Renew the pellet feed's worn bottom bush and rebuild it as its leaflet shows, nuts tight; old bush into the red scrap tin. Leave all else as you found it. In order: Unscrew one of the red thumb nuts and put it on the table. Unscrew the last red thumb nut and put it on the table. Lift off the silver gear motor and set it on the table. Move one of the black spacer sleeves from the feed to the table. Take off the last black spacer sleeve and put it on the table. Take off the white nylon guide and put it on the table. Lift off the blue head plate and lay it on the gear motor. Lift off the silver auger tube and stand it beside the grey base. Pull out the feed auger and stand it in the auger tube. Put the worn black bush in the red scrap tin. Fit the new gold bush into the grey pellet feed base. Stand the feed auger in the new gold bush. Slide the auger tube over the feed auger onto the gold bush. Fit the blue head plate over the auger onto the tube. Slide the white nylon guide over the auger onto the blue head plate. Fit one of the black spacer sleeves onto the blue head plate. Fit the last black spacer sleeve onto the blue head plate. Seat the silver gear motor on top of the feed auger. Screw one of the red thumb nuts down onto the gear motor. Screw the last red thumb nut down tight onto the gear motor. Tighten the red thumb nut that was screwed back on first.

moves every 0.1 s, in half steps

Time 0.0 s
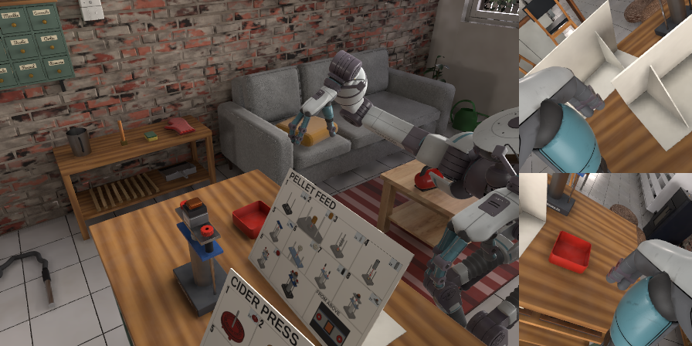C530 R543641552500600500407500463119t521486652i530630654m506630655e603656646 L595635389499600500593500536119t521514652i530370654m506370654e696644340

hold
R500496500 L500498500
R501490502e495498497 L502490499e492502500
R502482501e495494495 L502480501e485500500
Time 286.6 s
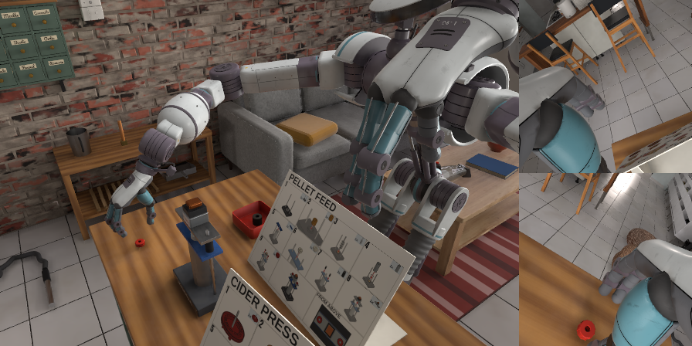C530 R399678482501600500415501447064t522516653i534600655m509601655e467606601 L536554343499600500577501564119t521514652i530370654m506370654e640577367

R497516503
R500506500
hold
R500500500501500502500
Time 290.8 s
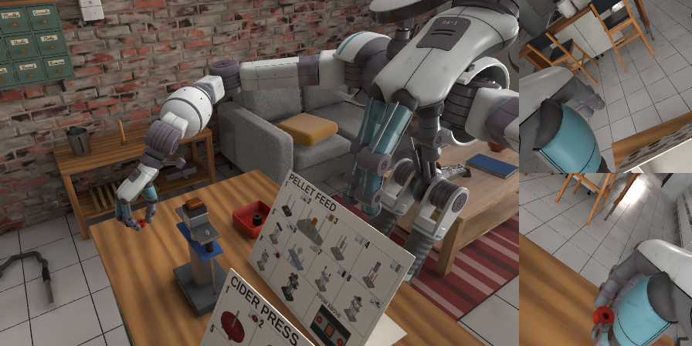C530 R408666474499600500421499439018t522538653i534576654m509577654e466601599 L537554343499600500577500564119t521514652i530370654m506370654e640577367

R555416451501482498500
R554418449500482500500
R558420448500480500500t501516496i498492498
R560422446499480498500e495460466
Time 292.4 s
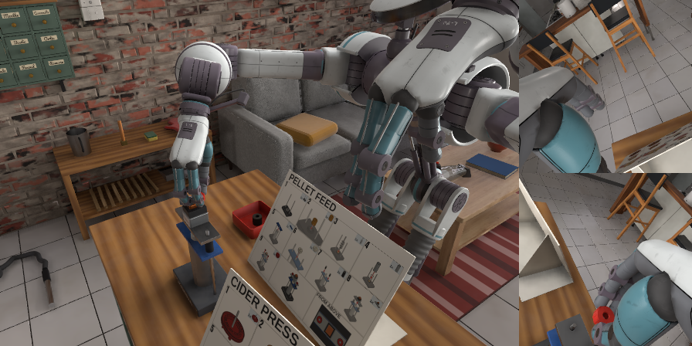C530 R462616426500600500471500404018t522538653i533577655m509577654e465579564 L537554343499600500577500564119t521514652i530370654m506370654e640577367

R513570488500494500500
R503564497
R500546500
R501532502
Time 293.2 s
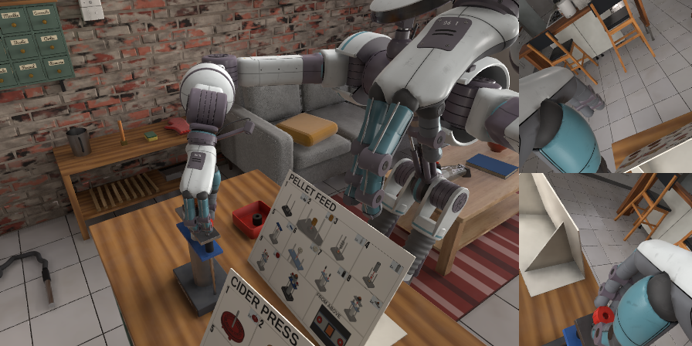C530 R464631424500600500474500403018t522538653i533577655m509577654e465587563 L537554343499600500577501564119t521514652i530370654m506370654e640577367

hold
R496504501
R494510500499500498500
R496516499
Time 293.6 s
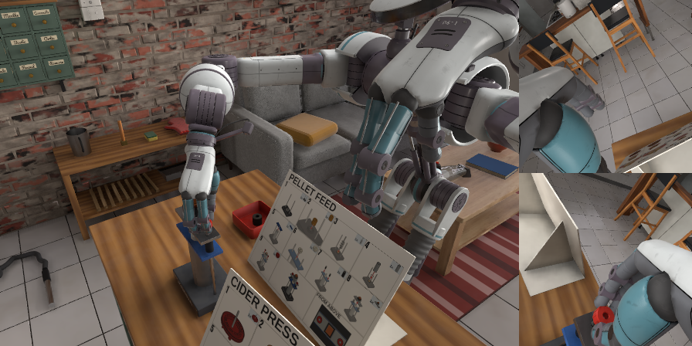C530 R463632424500600500474500403018t522538653i533577655m509577654e465587563 L537554343499600500577501564119t521514652i530370654m506370654e640577367

R498518501
R500516500
R502516499
R502516499
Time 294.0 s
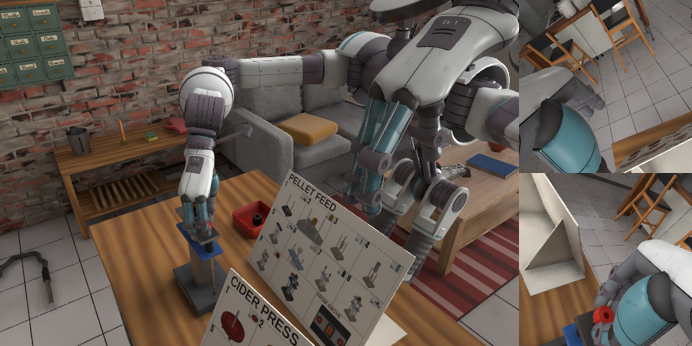C530 R463634424500600499474500403018t522538653i533577655m509577654e465589563 L537553344499600500577501564119t521514652i530370654m506370654e640577367

R500516500
hold
hold
R498502499500510500500
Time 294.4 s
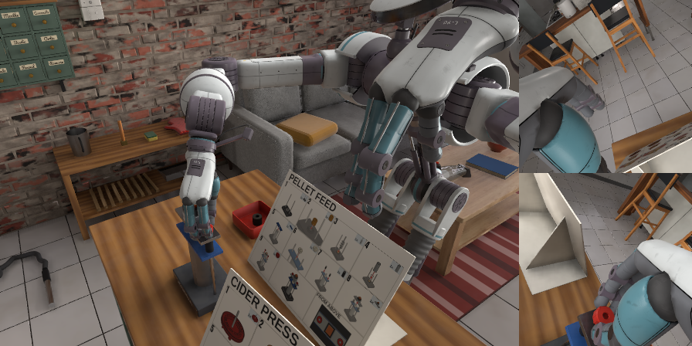C530 R464635424501600500474500403018t522538653i533577655m509576654e465589563 L537553344499600500577501564119t521514652i530370654m506370654e640577367

R498500499501524502500
R499500498501540502500
R499500498500554500500
R498500499500562500500
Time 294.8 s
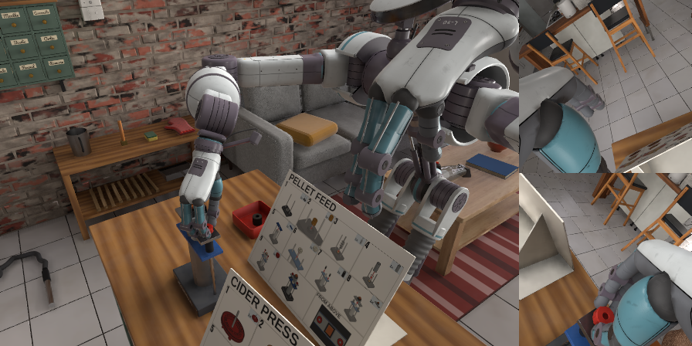C530 R464635424501600500450500413018t522537653i533576655m509576654e465587562 L537553344499600500577501564119t521514652i530370654m506370654e640577367

R498500499501562502500
R498500499501562502500e508478456
R497500497501562502500
R497500497500564500500
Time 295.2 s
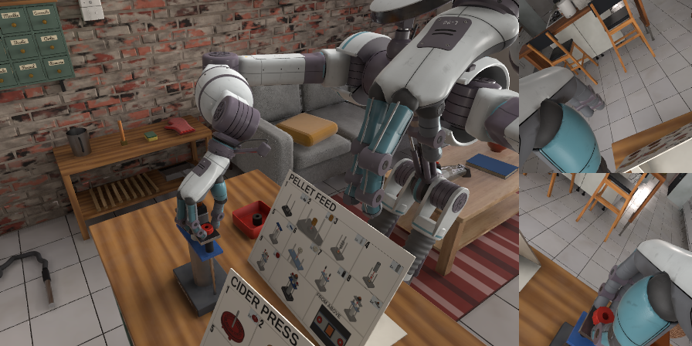C530 R464635424501600499418500443018t522537653i533576654m509576654e467583554 L537554344499600500577501564119t521514652i530370654m506370654e640577367

R497500497500564500500
R498500499502562501500
R498500499502560501500
R498500499502548501500
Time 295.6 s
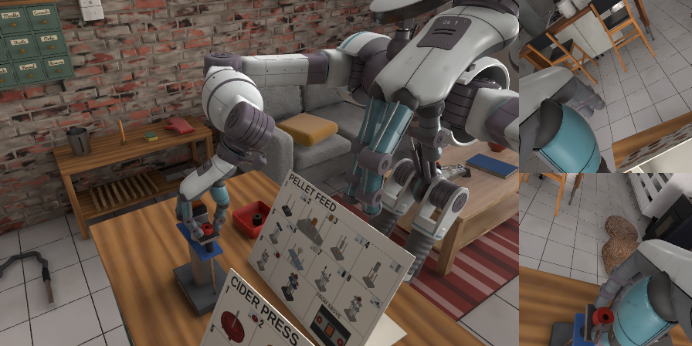C530 R464635424501600499401500485018t521537653i533575654m509576654e470582543 L537553343499600500577501564119t521514652i530370654m506370654e640577367

R498500499502532501500
R498498499502516501500
R496494499
R498492499
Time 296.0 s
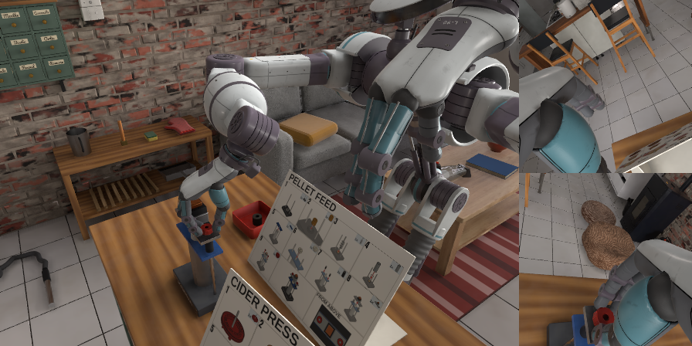C530 R464635424500600500400500500018t521537653i533575654m509576654e471582538 L537554343499600500577501564119t521514652i530370654m506370654e640577367

R498490499
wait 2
Rt501514496i500495498m499495498
Rt500505499i500498499m500498499
Rt500499500i500501500m500501500
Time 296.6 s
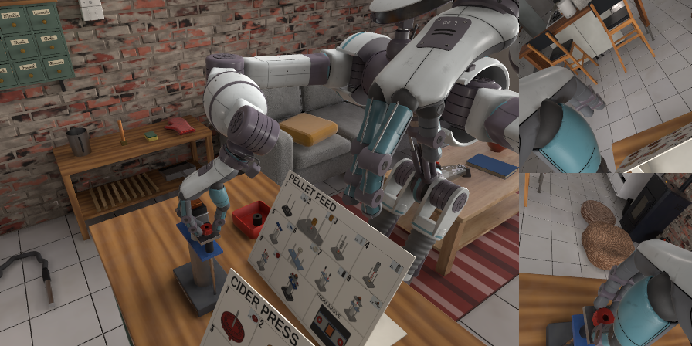C530 R464635424500600500400500500019t520536653i534575654m509576654e471581538 L537553343499600500577501564119t521514652i530370654m506370654e640577367

hold
Ri500502501m500501500
Rt501500500i500502500m500501500
Rt500498500i500503500m500503500
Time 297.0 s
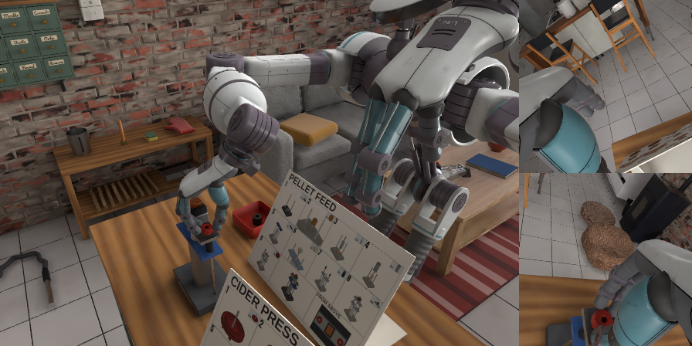C530 R463634424500600500400500500023t520534654i533577655m509577654e472581538 L537554343499600500577501564119t521514652i530370654m506370654e640577367

Rt501495499i500507500m500507500
Rt501491499i500510500m500510500
Rt501491499i500512500m500512500
Rt500491500i500512500m500512500
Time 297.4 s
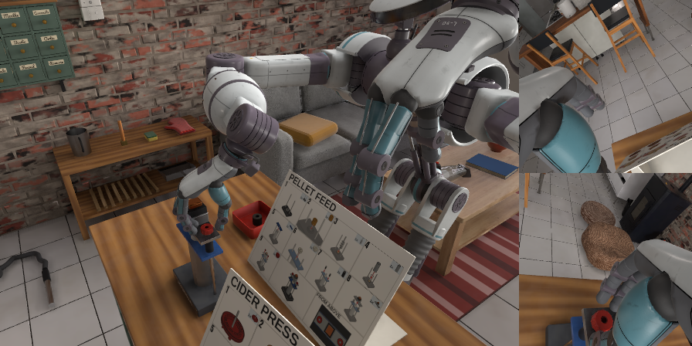C530 R463634424500600500400500499041t521525653i533587654m509588654e472581538 L536554343499600500577500564119t521514652i530370654m506370654e640577367

hold
hold
hold
hold
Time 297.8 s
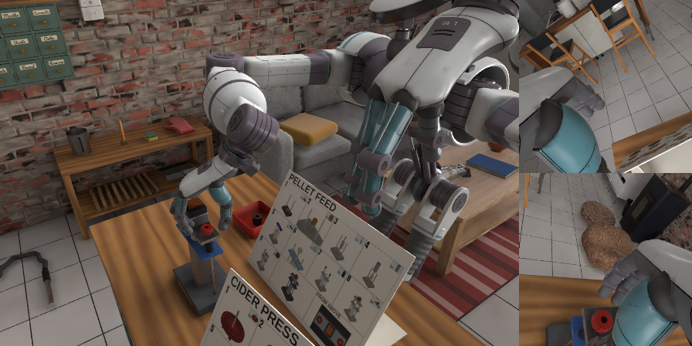C530 R463634424500600500400500499055t521520653i533595655m509596654e472581538 L537554343499600500577501564119t521514652i530370654m506370654e640577367

R498500501500492500500
R498502499500484500500
R496502499500474500500
R495502497500468500500
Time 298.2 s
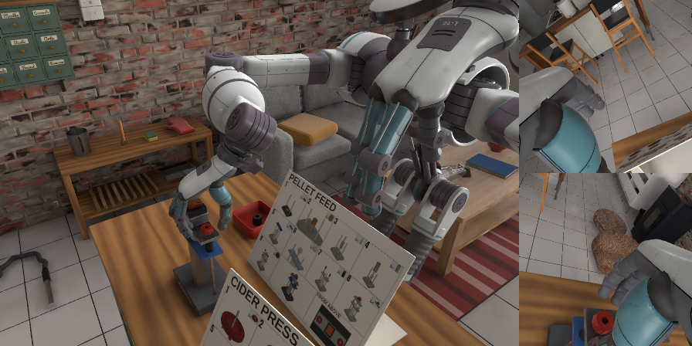C530 R463634423500600501401500486055t521520653i533595655m509596654e471581540 L537554343499600500577501564119t521514652i530370654m506370654e640577367

R495502497500464500500
R497504497498464499500
R495504497498464499500
R495502497500464500500
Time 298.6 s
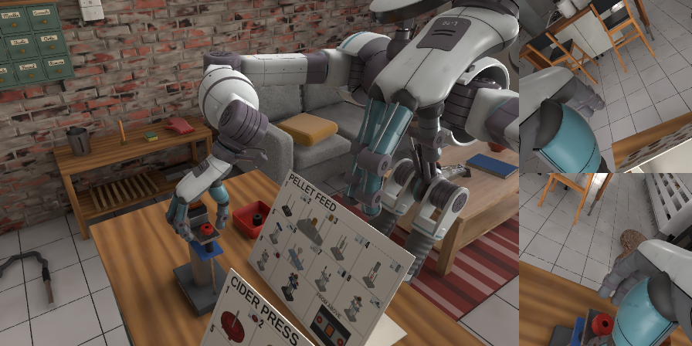C530 R462635423500600500408500460055t521520653i533595655m509596654e469581547 L537554343499600500577501564119t521514652i530370654m506370654e640577367

R495502497500462500500
R495502497498464499500
R493504496498474499500
R490502494498484499500
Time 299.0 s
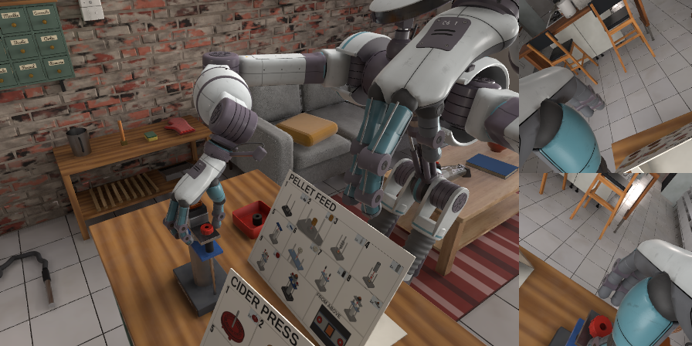C530 R461635422500600500419500441055t521520653i533595655m509596654e467583552 L537553344499600500577501564119t521514652i530370654m506370654e640577367

R492502492500492500500
R490500493500496500500
R492500494t500503500
hold
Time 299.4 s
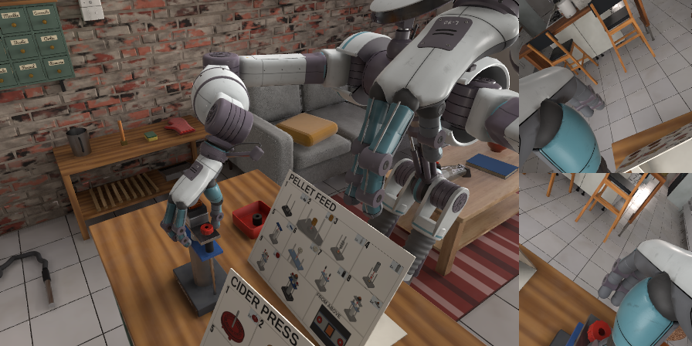C530 R460635421500600500421500439060t521515653i533595655m509596654e467583552 L537553343499600500577501564119t521514652i530370654m506370654e640577367

Rt500507500
Rt500508500
R497502497t500509500
R500502494t500510499
R501502489t500511499
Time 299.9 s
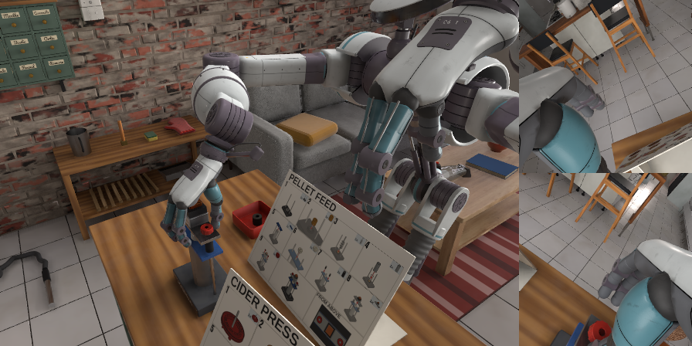C530 R460635420500600500421500439059t520516653i533595655m509596654e467583552 L537553344499600500577501564119t521514652i530370654m506370654e640577367

R500502485t501511499
R500502484t503512499
R497500482t503513499
R493500483t503514499
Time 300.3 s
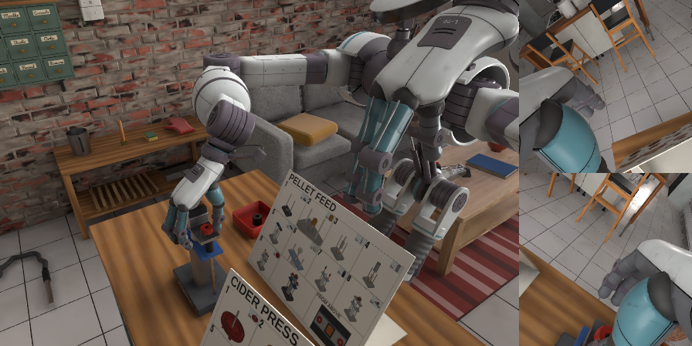C530 R461635418500600500421500439059t522516653i533595655m509596654e468583549 L537553344499600500577501564119t521514652i530370654m506370654e640577367

R489500484t501514499
R488502487t499513499
R489500491t497510499
R488500493t496505499
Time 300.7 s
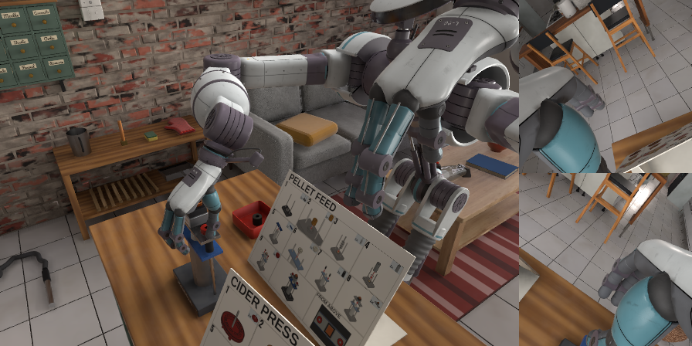C530 R459635415500600500421500439046t525528653i533595655m509596654e468583547 L537554343499600500577501564119t521514652i530370654m506370654e640577367

R488500493t496501500
R486500496t495498500
R487500497t495495500
R485500498t495494500
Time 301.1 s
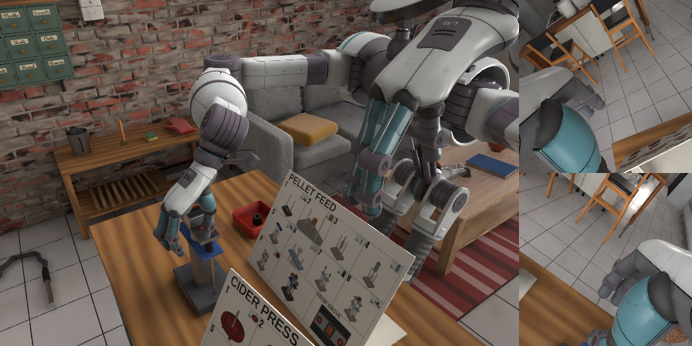C530 R457635413500600500421500439046t523528653i533595655m509596654e469583545 L537554343499600500577501564119t521514652i530370654m506370654e640577367

R484500500t495493500
R485500504t494493500
R485502506t494493500
R486502510t494493500
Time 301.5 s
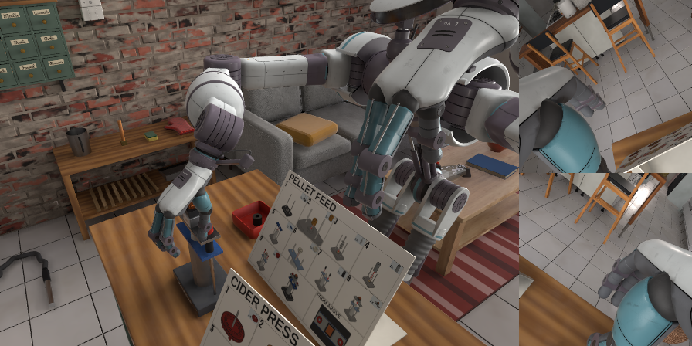C530 R454635413500600500421500439050t523524653i533595655m509596654e469584545 L537554343499600500577501564119t521514652i530370654m506370654e640577367

R487502512t494492500
R487502514
R490502517t493491500
R493502519t493490500
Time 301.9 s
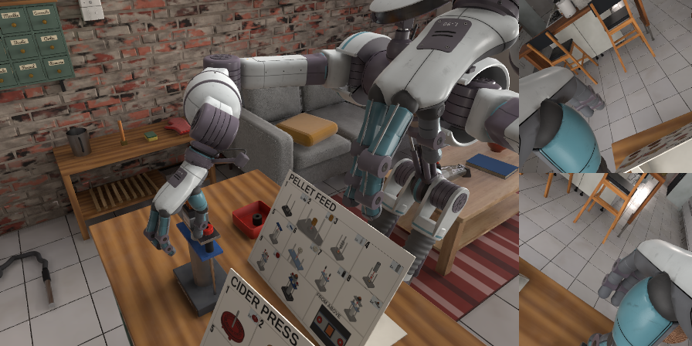C530 R452635415500600500420500439050t521525653i533595655m509596654e468584547 L536554343499600500577500564119t521514652i530370654m506370654e640577367

R495502518t494489501
R499502517t497488501
R504500515t500489501
R506500515t502491500
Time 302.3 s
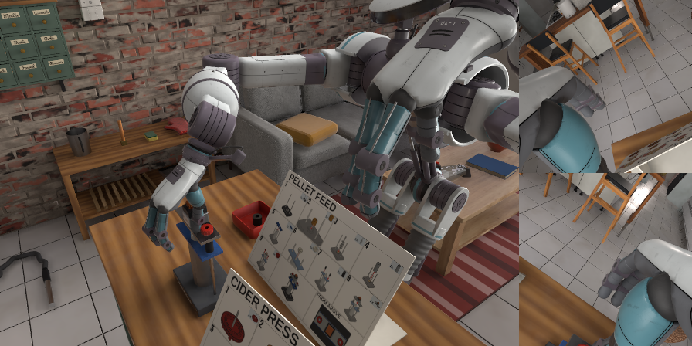C530 R451635418500600500421500439056t515519653i533595655m509596654e467584550 L536554344499600500577500564119t521514652i530370654m506370654e640577367

R508500512t504493500
R510500512t506495500
R511500509t506497500
R511500509t506498500
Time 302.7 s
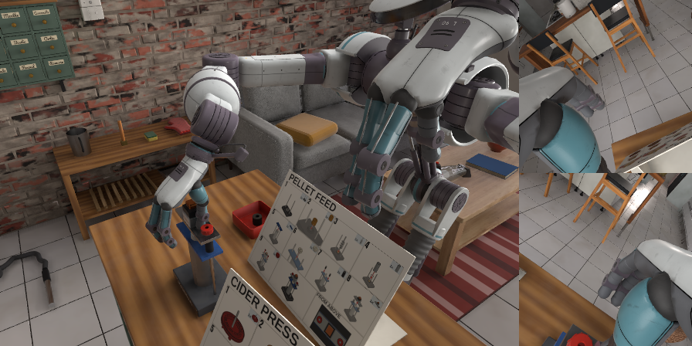C530 R452635421500600500421500439059t517515653i533595655m509596654e467584553 L536554343499600500577501564119t521514652i530370654m506370654e640577367

R512500507t506499501
R516498506t506500501
R518498503t506501501
R517500501t507501500
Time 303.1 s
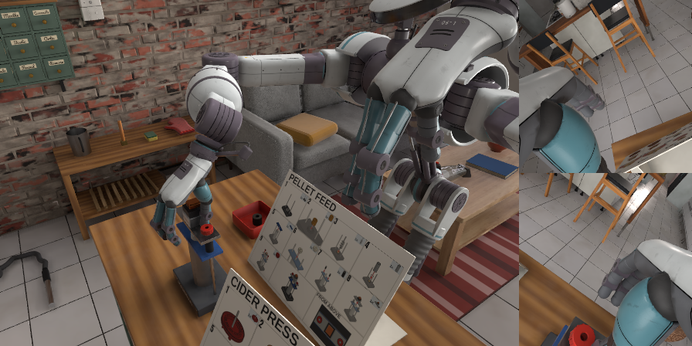C530 R454635422500600500421500439058t519517654i533595655m509596654e467584554 L536554344499600500577501564119t521514652i530370654m506370654e640577367

R516500498t507501500
R517500495t507502500
R519498493t507502500
R518498491t508503500
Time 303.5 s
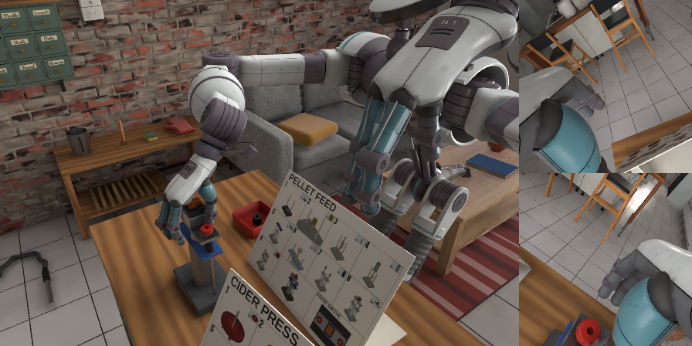C530 R457635423500600500421500439059t520516653i533595655m509596654e467584554 L536553344499600500577501564119t521514652i530370654m506370654e640577367

R515498487t508505500
R513500486
R508500485t505508500
R504500486t503509500
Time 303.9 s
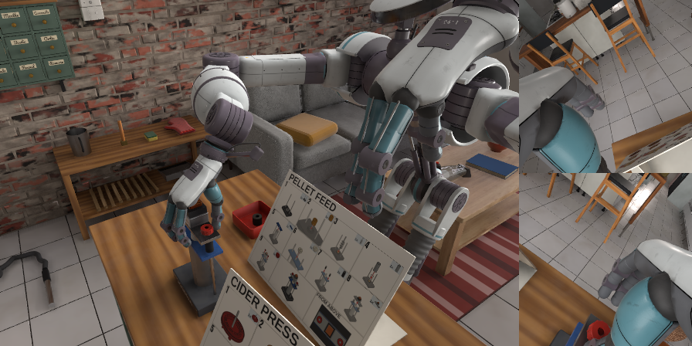C530 R460635420500600500421500438060t525515654i533595655m509596654e467583552 L537553344499600500577501564119t521514652i530370654m506370654e640577367

R502500485t501509500
R502500485t500510499
R500500484t499510499
R496500485t497510499
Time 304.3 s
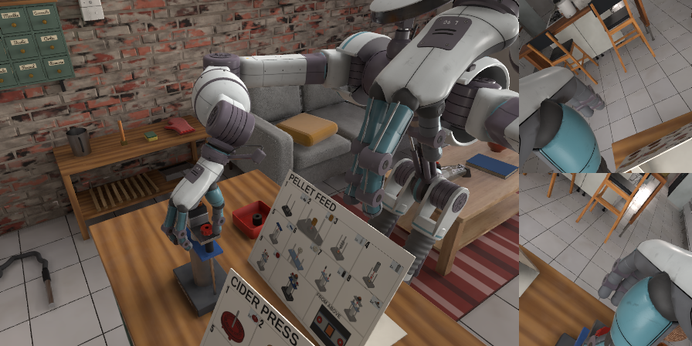C530 R461635418500600500421500439056t527519653i533595655m509596654e468583549 L537553344499600500577501564119t521514652i530370654m506370654e640577367

R492500488t496508499
R490500488t495507499
R489500491t495506499
R487500491t494505499
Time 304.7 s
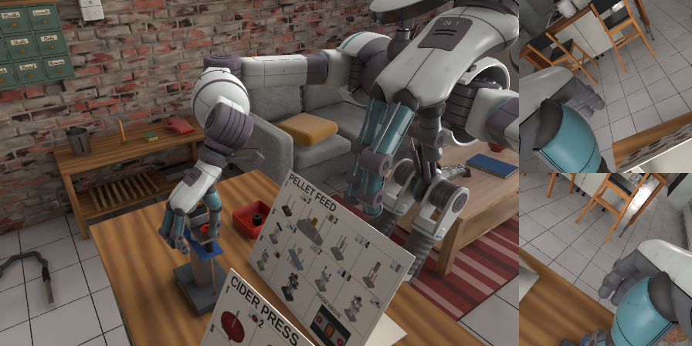C530 R460635415500600500421500439051t525524653i533595655m509596654e468583547 L537554343499600500577501564119t521514652i530370654m506370654e640577367

R486500494t494502500
R486500496t494501500
R485500498t494500500
R483500499t493499500
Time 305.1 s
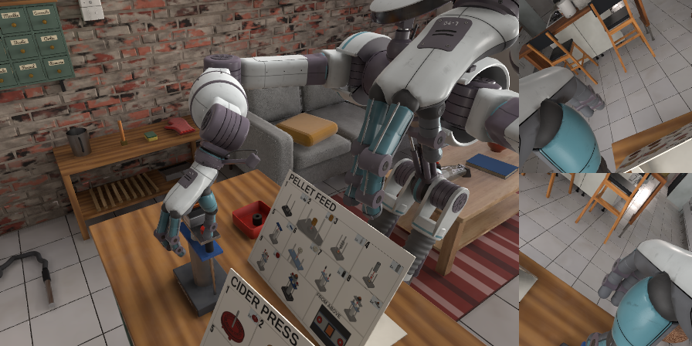C530 R457635413500600500421500439050t524525653i533595655m509596654e469584545 L537554343499600500577501564119t521514652i530370654m506370654e640577367

R482500501t493498499
R483500505
R486500508t494496500
R486502510t494494500
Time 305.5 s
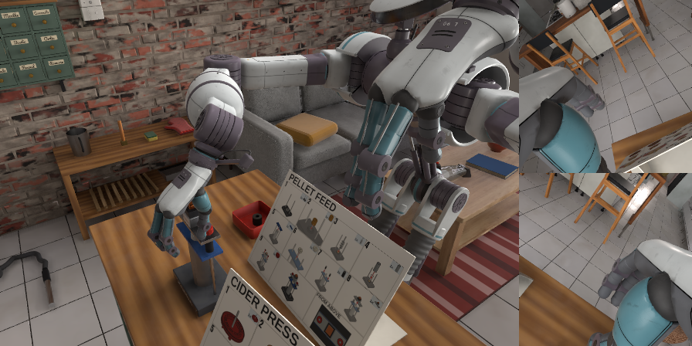C530 R454635413500600500421500439049t521526653i533595655m509596654e469584546 L537554343499600500577500564119t521514652i530370654m506370654e640577367

R489502511t495493500
R489502513t495492500
R491502513t496491500
R492502515t497490501
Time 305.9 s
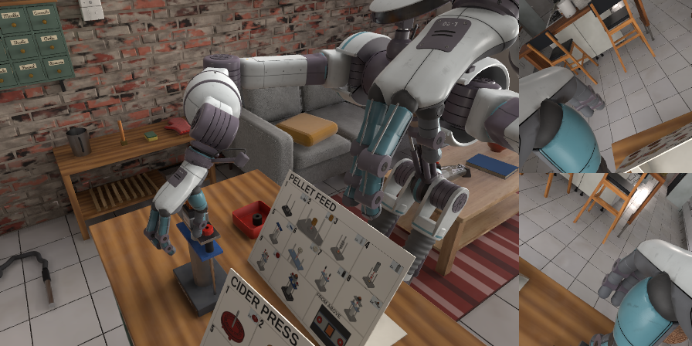C530 R452635415500600500421500439050t519525652i533595655m509596654e468584547 L536554343499600500577500564119t521514652i530370654m506370654e640577367

R496502516t498490501
R499500517t499490501
R502500516t500490500
R506500515t501491500
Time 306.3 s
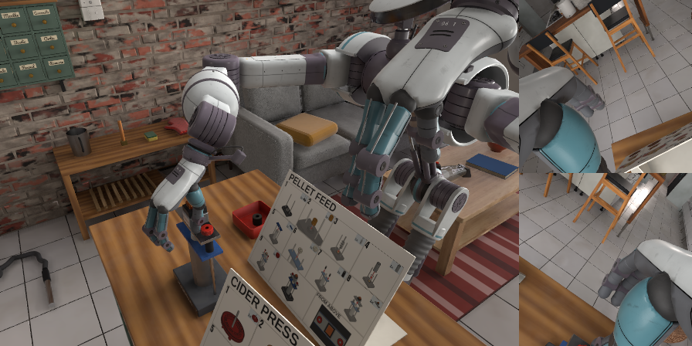C530 R451635418500600500421500439054t517521653i533595655m509596654e467584550 L536554343499600500577500564119t521514652i530370654m506370654e640577367

R508500514t503491500
R510500512
R511500509t505494501
R513500509t505497501
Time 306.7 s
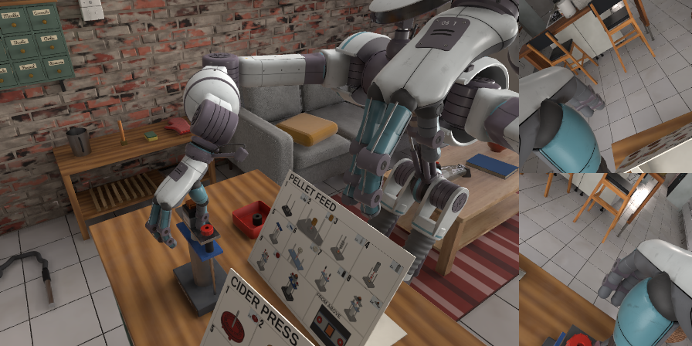C530 R452635421500600500421500439059t517516653i533595655m509596654e467584553 L536554344499600500577501564119t521514652i530370654m506370654e640577367

R513500509t506498501
R514500506t506500500
R516500504t506500500
R517500501t506501500
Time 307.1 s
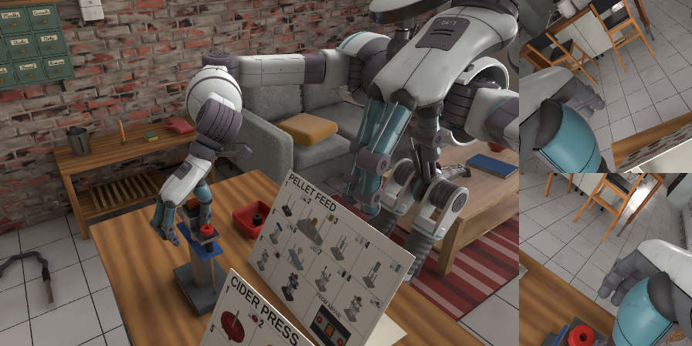C530 R454635422500600500421500439059t519516653i533595655m509596654e467584554 L536554344499600500577501564119t521514652i530370654m506370654e640577367

R518500497t506501500
R517498495t506502500
R519498493t506503500
R516500491t507504500
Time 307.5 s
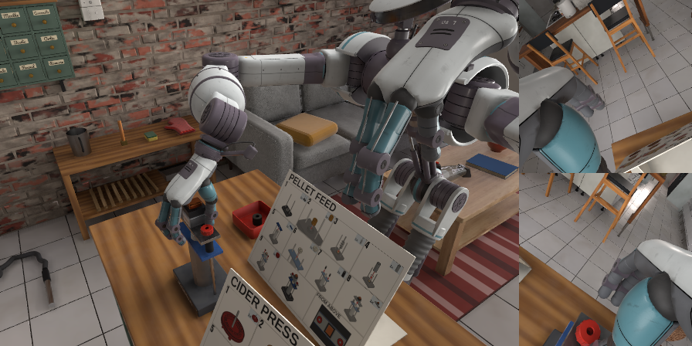C530 R457635423500600500421500439059t520516653i533595655m509596654e467584554 L536553344499600500577501564119t521514652i530370654m506370654e640577367

R515500487t507505500
R511500487t507507500
Rt505508500
R500500494t504509500
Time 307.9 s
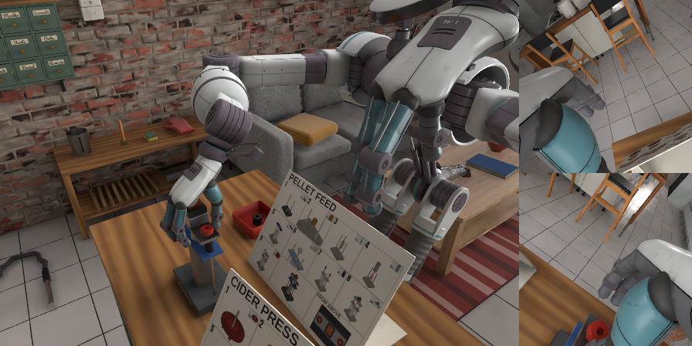C530 R459635421500600500421500438060t524515653i533595655m509596654e467584552 L537553344499600500577501564119t521514652i530370654m506370654e640577367

Rt502510500
Rt501511500
Rt501512499
R497500497t500513499
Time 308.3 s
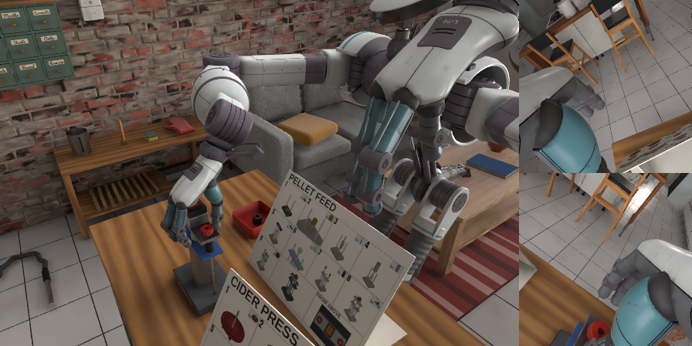C530 R460635421500600500421500439059t524516654i533595655m509596654e467584552 L537553344499600500577501564119t521514652i530370654m506370654e640577367

R500500492t499513499
R501500487t499513499
R500500485t500514499
R498500484t500515498
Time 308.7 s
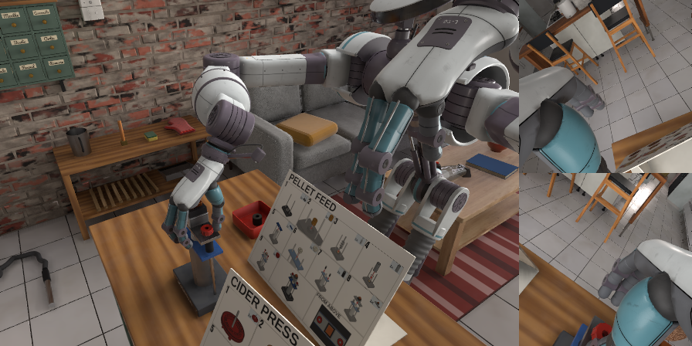C530 R461635419500600500421500439058t523517654i533595655m509596654e467584551 L537553344499600500577501564119t521514652i530370654m506370654e640577367

R495500483
R493500483t499515498
R490500486
R487500489t496511498
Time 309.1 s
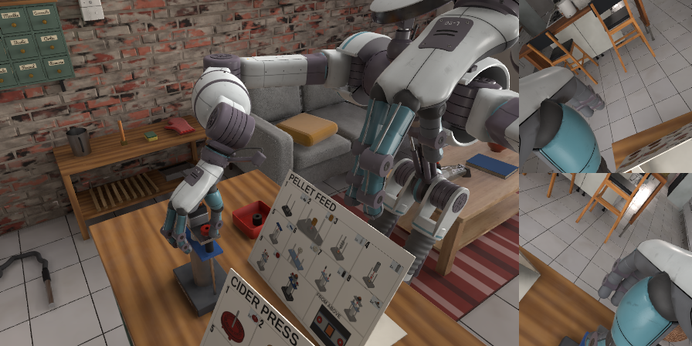C530 R460636416500600500421500439048t525527653i533595655m509596654e468584548 L537554343499600500577501564119t521514652i530370654m506370654e640577367

R487500491t495507499
R490500493t495501500
R488500493t495498500
R486500496t495497500
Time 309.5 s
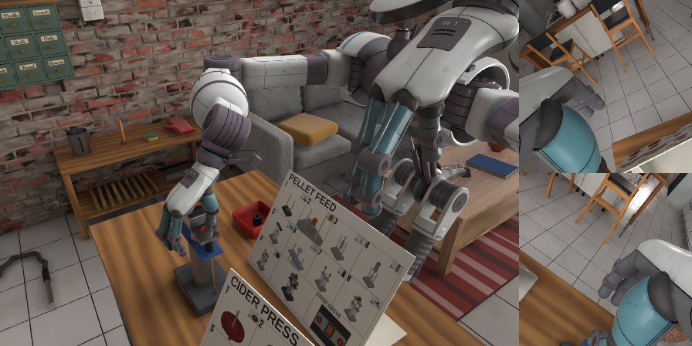C530 R458636414500600500421500439047t523528653i533595655m509596654e469584546 L537554343499600500577501564119t521514652i530370654m506370654e640577367

R485500498t494496500
R483500499t494496500
R484500500t494495500
R485500504t494495500
